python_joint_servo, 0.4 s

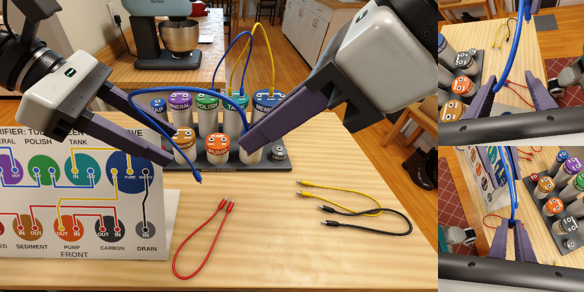R joints 115 47 -73 127 110 -76 28, 352 -45 338, 28 48 -83, 86 -51 -1, 13. L joints 106 62 -89 117 128 -61 -35, 401 88 283, 5 -72 -69, -100 -7 0, 57. Torso joints 374. Base. Head 0 43. Camera 153 0 509, 73 0 -68, 0 -100 0
right.servo_j([2.003, 0.814, -1.274, 2.208, 1.927, -1.327, 0.488])
right.gripper.move(0.013)
left.servo_j([1.847, 1.086, -1.545, 2.037, 2.237, -1.060, -0.604])
left.gripper.move(0.057)
torso.move(0.374)
base.move(0.000, 0.000, 0.000)
head.move(0.001, 0.751)

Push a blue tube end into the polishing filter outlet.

right.servo_j([2.003, 0.815, -1.274, 2.209, 1.926, -1.326, 0.488])
right.gripper.move(0.000)
